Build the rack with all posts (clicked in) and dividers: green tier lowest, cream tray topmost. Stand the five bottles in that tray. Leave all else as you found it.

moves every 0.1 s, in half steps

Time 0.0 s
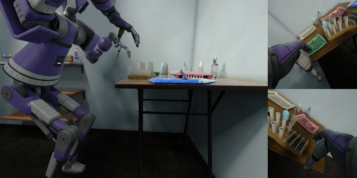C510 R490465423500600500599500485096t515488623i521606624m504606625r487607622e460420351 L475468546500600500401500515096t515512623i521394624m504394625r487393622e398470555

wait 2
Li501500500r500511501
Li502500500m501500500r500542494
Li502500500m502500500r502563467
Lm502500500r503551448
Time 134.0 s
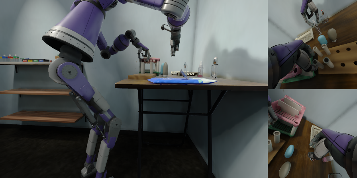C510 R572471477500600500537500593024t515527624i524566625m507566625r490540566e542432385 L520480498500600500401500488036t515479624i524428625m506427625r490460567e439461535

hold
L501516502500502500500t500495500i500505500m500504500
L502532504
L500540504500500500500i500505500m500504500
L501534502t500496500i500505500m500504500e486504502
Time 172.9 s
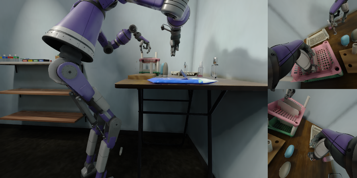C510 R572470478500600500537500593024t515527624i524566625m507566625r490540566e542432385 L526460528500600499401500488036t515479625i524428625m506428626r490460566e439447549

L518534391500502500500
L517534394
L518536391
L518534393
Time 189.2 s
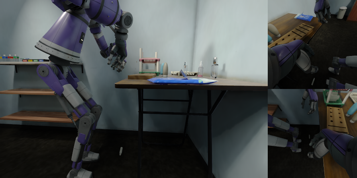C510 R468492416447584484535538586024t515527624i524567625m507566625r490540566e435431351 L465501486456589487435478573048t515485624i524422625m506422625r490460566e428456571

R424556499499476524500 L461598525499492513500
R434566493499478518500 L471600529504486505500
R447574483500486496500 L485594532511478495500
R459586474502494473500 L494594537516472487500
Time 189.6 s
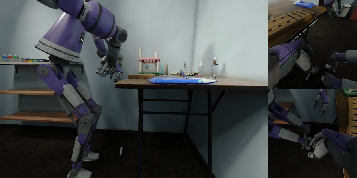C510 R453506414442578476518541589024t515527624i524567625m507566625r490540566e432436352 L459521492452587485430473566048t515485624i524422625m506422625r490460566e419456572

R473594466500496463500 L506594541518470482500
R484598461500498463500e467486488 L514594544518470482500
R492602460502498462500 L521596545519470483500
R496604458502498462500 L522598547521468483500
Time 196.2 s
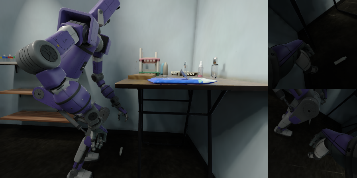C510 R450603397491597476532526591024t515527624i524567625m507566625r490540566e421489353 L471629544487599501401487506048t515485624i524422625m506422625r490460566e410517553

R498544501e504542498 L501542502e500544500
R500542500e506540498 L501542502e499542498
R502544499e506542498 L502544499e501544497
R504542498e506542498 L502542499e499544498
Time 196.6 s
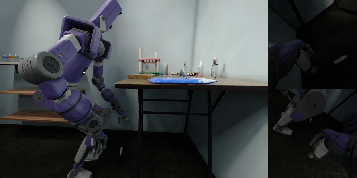C510 R450612397491597476532526591024t515527624i524567625m507566625r490540566e422498353 L472637544487599501401487505048t515485624i524422625m506422625r490460566e410526553

R500540500e506542498 L502540499e498544501
R501536502e504538494 L500536500e494542502
R503528501e503530492 L503528501e489536505
R502520499e504520494 L503518501499500498500e493526503
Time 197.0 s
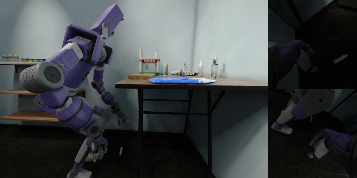C510 R450619397491597476532526591024t515527624i524567625m507566625r490540566e423506352 L472644544487599501401487505048t515485624i524422625m506422625r490460566e409535554

R500510500499500498500e503508497 L503508501
Re500502500
hold
R500500500
hold
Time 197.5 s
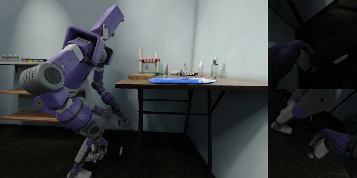C510 R450620397492597475533526591024t515527624i524567625m507566625r490540566e424507351 L472645545488599500401488506048t515485624i524422625m506422625r490460566e408536554

hold
R500506500 L499506498
R498516501e503516501 L497516499e500514496
R498530501501500502500e506528500 L497530499e498530496
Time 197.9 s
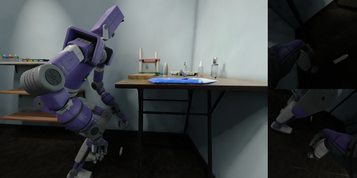C510 R450622397491597476533526591024t515527624i524567625m507566625r490540566e424508352 L472647544488599500401488505048t515485624i524422625m506422625r490460566e409537553

R497544499e508542499 L498544501501500502500e499542498
R499552498e509548501 L500554500e505548496
R498556501e507550501 L500556500e507550495
R500550500e506548500 L500550500e503546497
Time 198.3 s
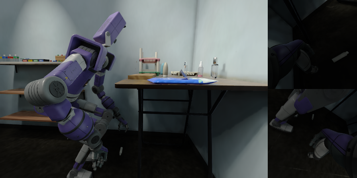C510 R450633397491597476532526591024t515527624i524567625m507566625r490540566e426517352 L472658544487599501401487505048t515485624i524422625m506422625r490460566e410547552

R502542499e506542498 L500542500e500542500
R502540499e507540497 L500540500e500540500
R501542502e508540499 L500540500e500540500
R500540500e506540500 L502540499e501540497
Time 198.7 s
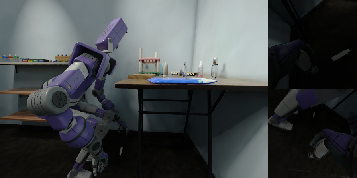C510 R450641397491597476532526591024t515527624i524567625m507566625r490540566e427526351 L472666544487599501401487505048t515485624i524422625m506422625r490460566e410555552

R500544500e504542500 L502544499e503542497
R502542499e504540500 L503542501e504540498
R502544499e505542502 L503542501499500498500e506540498
R502544499e505540502 L502544499e507538495
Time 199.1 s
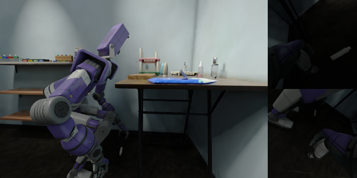C510 R450650397491597476532526591024t515527624i524567625m507566625r490540566e428535351 L472675544487599500401488506048t515485624i524422625m506422625r490460566e411564552

R500538500499500498500e505536502 L502538499e507534495
R501528502e504528500 L500528500e501528497
R500516500e502514499 L498516501e499514498
L498506501e499504498
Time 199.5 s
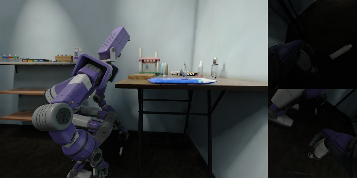C510 R450655397491597475533526591024t515527624i524567625m507566625r490540566e429540352 L472680544488599500401488506048t515485624i524422625m506422625r490460566e411569551

Le502500499
R501500502
hold
L501500497t500497500i500502500m500502500
L498504486t501496500i500501500
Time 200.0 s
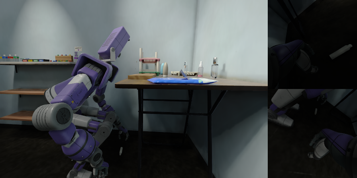C510 R450655397491597475533526591024t515527624i524567625m507566625r490540566e429540352 L472680544488599500401488506047t515485624i524422625m506422625r490460566e411569551

L496510469499500498500t501486498i499506499m500506498r500500498
L495514457497500497500t500498500i500503500m500502500r500499500
L497516451497500497500t500490499i500506500m500505499r500500499
L496516448497500497500t500505501i501499501m500499501r500500501
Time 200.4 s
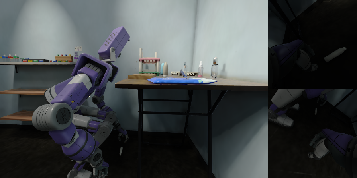C510 R450655397491597475533526591024t515527624i524567625m507566625r490540566e429540352 L472683536489599499401489506035t515477624i523427625m506426625r490459565e410572545

L496516448497498497500t500504501
L496514450497498497500i500498500
L495514450497500497500
L494516448497500497500
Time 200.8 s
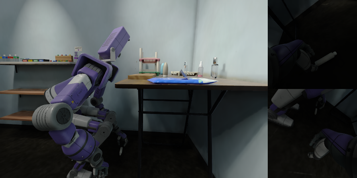C510 R450655397491597475533526591024t515527624i524567625m507566625r490540566e429540352 L471686526491600496400491505039t515480624i524426625m506426625r490460566e410575536

L494516448497500497500
L496514454497500497500
L497512460
L498506475499500498500
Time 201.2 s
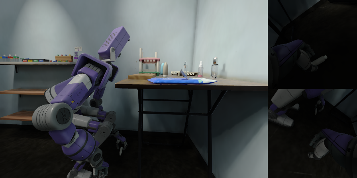C510 R450655397491597475533526591024t515527624i524567625m507566625r490540566e429540352 L470689516493600494400493506039t515480624i524426625m506426625r490460566e411577528

L499502492
hold
hold
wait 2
L503500501
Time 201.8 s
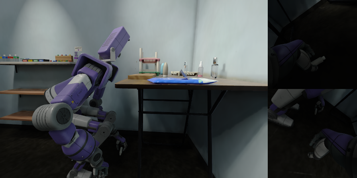C510 R450655397491597475533526591024t515527624i524567625m507566625r490540566e429540352 L470689515494600494400494505039t515480624i524426625m506426625r490460566e411577527

hold
hold
hold
L500502500
L500508500
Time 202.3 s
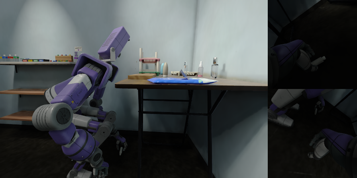C510 R450655397491597475533526591024t515527624i524567625m507566625r490540566e429540352 L470689515494600494400494505039t515480624i524426625m506426625r490460566e411577527

L502510499
L503512501
L503512501
L501512502
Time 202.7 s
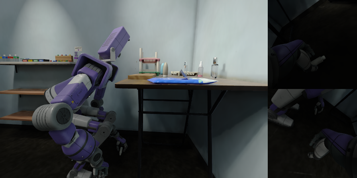C510 R450655397491597475533526591024t515527624i524567625m507566625r490540566e429540352 L470692515494600494400494505039t515480624i524426625m506426625r490460566e414578527

L500512500
L499512498
L499512498
L500512500
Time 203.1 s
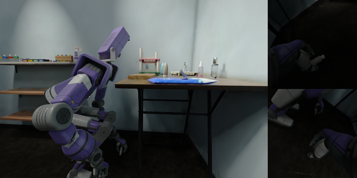C510 R450655397491597475533526591024t515527624i524567625m507566625r490540566e429540352 L470694515494600494400494505039t515480624i524426625m506426625r490460566e416579526

L500512500
L500510500
L502508499
hold
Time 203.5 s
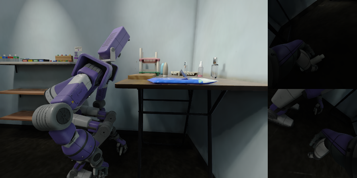C510 R450655397491597475533526591024t515527624i524567625m507566625r490540566e429540352 L471696515494600494400494505039t515480624i524426625m506427624r490460566e419580526

L500500500
hold
hold
Lm500499501
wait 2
L498500501t500499500
L498500501498498501500t500494500i500504500m500505500
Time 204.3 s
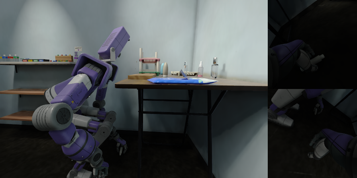C510 R450655397491597475533526591024t515527624i524567625m507566625r490540566e429540352 L471696515494600494400494505039t515481625i524426625m506426625r490460566e419580526

hold
L500500500t500495500i500504500
L500498500t500496500i500504500m500505500
Lt500496500i500504500m500505500
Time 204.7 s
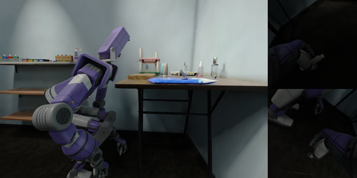C510 R450655397491597475533526591024t515527624i524567625m507566625r490540566e429540352 L470696515493600493400494505028t515474625i524431625m506432625r490460566e418580526

Lt500496500i500504500m500505500
Lt500495500i500504500m500505500
Lt500501500i500504500m500505500
Lt500501500i500504500m500501500
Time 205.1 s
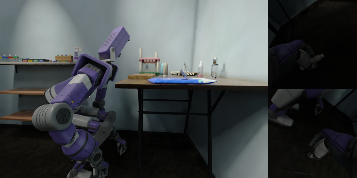C510 R450655397491597475533526591024t515527624i524567625m507566625r490540566e429540352 L470695515493600493400494505020t515472625i524436625m506437626r490460566e418580527

Li500505500
Li500505500
Lt500494499i500501500m500503499
Lt501487497i499503499m500506498r500500498
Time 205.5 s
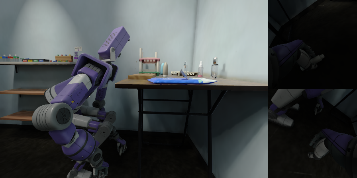C510 R450655397491597475533526591024t515527624i524567625m507566625r490540566e429540352 L470696515494600493400494505020t515474625i524439626m506438625r490460566e418580527

Lt501481495i499506498m500508497r500500497
Lt501481494i499508497m500508497
Li499509497m499509497r500500497
Lr500500497
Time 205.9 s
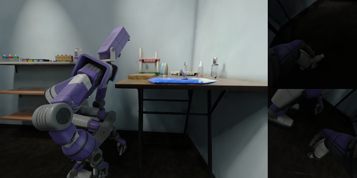C510 R450655397491597475533526591024t515527624i524567625m507566625r490540566e429540352 L470696515493600493400494505017t515471624i524439625m506438625r490460563e418580527

Lt502482495i498509497m499510496
L500498500r500499497
L500494500
L500490500
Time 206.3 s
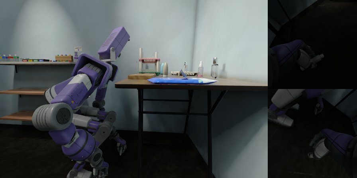C510 R450655397491597475533526591024t515527624i524567625m507566625r490540566e429540352 L470695515493600493400494505017t515471625i524439625m506439625r490459559e418579527

L500488500r500499498
L501480502
L499470503
L499466509r500499498
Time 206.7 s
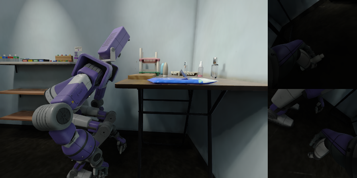C510 R450655397491597475533526591024t515527624i524567625m507566625r490540566e429540352 L470691515493600493400494505017t515471625i524439625m506439625r490458557e413578528

L501466517501500502500
L503468533502500506500
L502470547503500507500
L501472554503502507500
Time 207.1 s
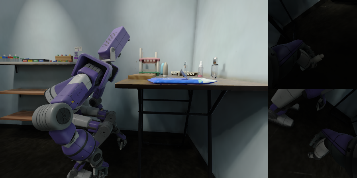C510 R450655397491597475533526591024t515527624i524567625m507566625r490540566e429540352 L470684521490599495401490505017t515471625i524439625m506439625r490457555e408574533

L502474558503502507500
L504474557506500508500
L504476557506500508500
L501476556503500507500
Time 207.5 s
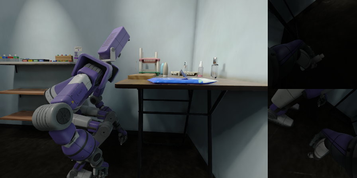C510 R450655397491597475533526591024t515527624i524567625m507566625r490540566e429540352 L471679533485599498401485505017t515471625i524439625m506439625r490457555e407571543

L501476556503502507500
L501478549503502507500
L502482540505500507500
L501490523
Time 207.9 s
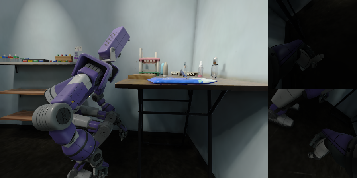C510 R450655397491597475533526591024t515527624i524567625m507566625r490540566e429540352 L471674544480598501402480505017t515471625i524439625m506439625r490457555e408567553

hold
hold
hold
R500498500 L500498500
R500494500e500496500 L500494500e499494503
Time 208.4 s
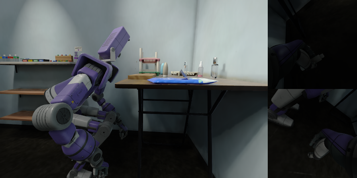C510 R450655397491597475533526591024t515527624i524567625m507566625r490540566e429540352 L471674545479598501402479505017t515471625i524439625m506439625r490457555e408566553

R500490500e499490498 L500488500e499490503
R500482500e499484498 L500482500e497484503
R500474500e498476496 L500476500e494480502
R500468500e498470496 L500468500e494474502
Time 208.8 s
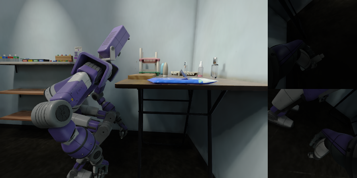C510 R451651397491597475533526591024t515527624i524567625m507566625r490540566e429537351 L471670545479598501402479505017t515471625i524439625m506439625r490457555e407563554

R500462500e498464496 L500460500e493468503
R500452500e496456495 L502452499e491462504
R500448500e496452495 L502448499e489458505
R500448500e496450495 L503446501e491458504
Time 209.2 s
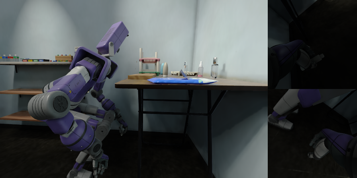C510 R451642397492597475533526591024t515527624i524567625m507566625r490540566e428528350 L471660544479598501402479505017t515471625i524439625m506439625r490457555e405556555

R500452500e497454497 L503450501e493458503
R500456500e497458499 L500456500t501482495e496460502
R502458499e496458502 L500460500499500498500e498460501
R502454499499500498500e496456500 L500456500e498458501
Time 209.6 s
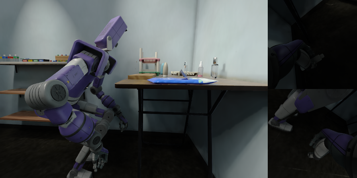C510 R451632397492597475533526591024t515527624i524567625m507566625r490540566e427519350 L471651545480598501402480505017t515471625i524439625m506439625r490457555e404547555

R500456500e494456502 L500456500e497458499
R500458500e494458502 L500456500e499460498
R503456501e496456502 L502454499e500458500
R500456500e496458502 L502456499e500458500
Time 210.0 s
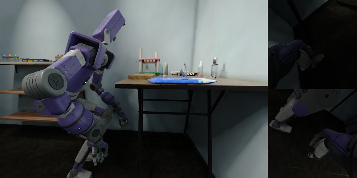C510 R451623397492597475533526591024t515527624i524567625m507566625r490540566e426510350 L471641544480598501402480505017t515471625i524439625m506439625r490457555e404538555

R500456500e496456502 L502456499e500458500
R500456500e494458502 L502456499e499458498
R501458502e494460502 L500458500e499458498
R500458500e496458502 L500458500e500458500
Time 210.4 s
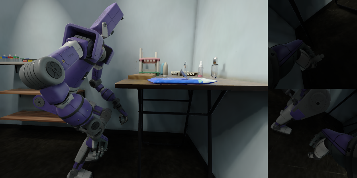C510 R451614397492597475533526591024t515527624i524567625m507566625r490540566e425501350 L472632544480598501402480505017t515471625i524439625m506439625r490457555e403530555

R500456500e496456502 L500456500e500456500
R500458500e496458502 L501458502e500458500
R500458500e496460502 L500458500e499460498
R502460499e496460502 L500460500e499460498
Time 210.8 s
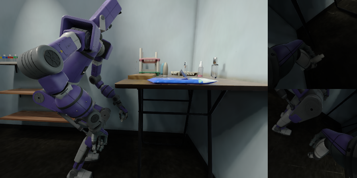C510 R451605397492597475533526591024t515527624i524567625m507566625r490540566e424492351 L472623545480598501402480505017t515471625i524439625m506439625r490457555e403521555

R500460500e496460502 L500460500e499460498
R500456500e496456502 L500456500e498458501
R500456500e498456501 L499456498e498458501
R500454500e497456499 L500454500e498458501
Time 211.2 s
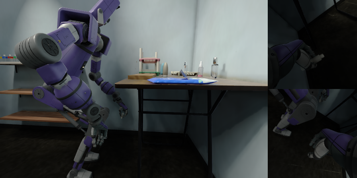C510 R451596397492597475533526591024t515527624i524567625m507566625r490540566e424483351 L472614544480598501402480505017t515471625i524439625m506439625r490457555e403513555

R500458500e496458500 L500458500e498460501
R500460500e496460502 L500460500e498460501
R500462500e498462501 L498462501e500462500
R500458500e497460499 L501458502e498462501
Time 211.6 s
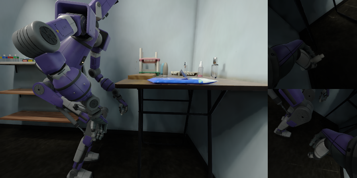C510 R451588397492597475533526591024t515527624i524567625m507566625r490540566e423475351 L472606544480598501402480505017t515471625i524439625m506439625r490457555e403504555

R500458500e497460499 L500458500e498462501
R500460500e497460499 L500458500e498462501
R500458500e498460501 L498458501e498460501
R500456500e497458499 L500456500e498460501
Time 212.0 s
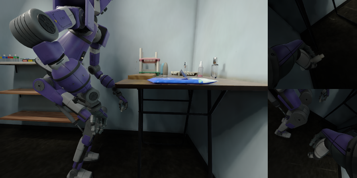C510 R451579397492597475533526591024t515527624i524567625m507566625r490540566e423467351 L472597545480598501402480505017t515471625i524439625m506439625r490457555e402496555

R500456500e497458499 L500458500e498460501
R500456500e497458499 L500458500e498460501
R498458501e497460499 L500458500e498460501
R498456501e497458499 L500456500e498460501
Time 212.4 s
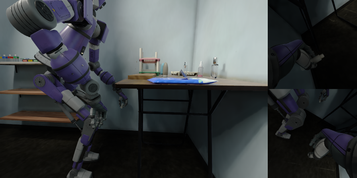C510 R451570397492597475533526591024t515527624i524567625m507566625r490540566e422458351 L472588545480598501402480505017t515471625i524439625m506439625r490457555e402488555

R500458500e498460501 L500458500e498460501
R500458500e498458501 L500456500e498460501
R500458500e498458501 L499458498t500482495e500458500
R497462499e497460503 L499462498e501460497
